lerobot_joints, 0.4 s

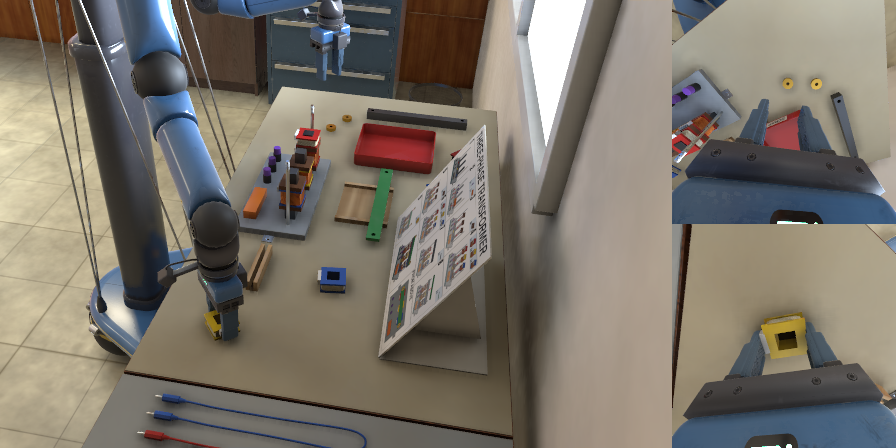R joints 54 16 57 0 -73 -94, 333 -561 801, -1 0 -100, -64 76 0, 55. L joints -1 -8 115 0 -106 -37, 379 211 957, 0 0 -100, 61 79 0, 42. Torso joints 827. Base. Camera 651 -1355 1672, -12 79 -61, 98 18 4
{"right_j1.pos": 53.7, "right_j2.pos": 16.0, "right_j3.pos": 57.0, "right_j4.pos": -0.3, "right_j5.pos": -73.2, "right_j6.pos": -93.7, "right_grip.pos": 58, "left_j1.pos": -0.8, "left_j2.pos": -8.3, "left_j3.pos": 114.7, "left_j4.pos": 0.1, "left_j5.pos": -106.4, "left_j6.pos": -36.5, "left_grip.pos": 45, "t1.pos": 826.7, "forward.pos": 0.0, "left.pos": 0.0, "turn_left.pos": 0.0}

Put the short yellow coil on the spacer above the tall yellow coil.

{"right_j1.pos": 54.0, "right_j2.pos": 13.6, "right_j3.pos": 65.5, "right_j4.pos": 0.3, "right_j5.pos": -78.9, "right_j6.pos": -93.7, "right_grip.pos": 48, "left_j1.pos": -0.8, "left_j2.pos": -8.4, "left_j3.pos": 114.7, "left_j4.pos": 0.1, "left_j5.pos": -106.4, "left_j6.pos": -36.6, "left_grip.pos": 45, "t1.pos": 826.7, "forward.pos": 0.0, "left.pos": 0.1, "turn_left.pos": 0.0}
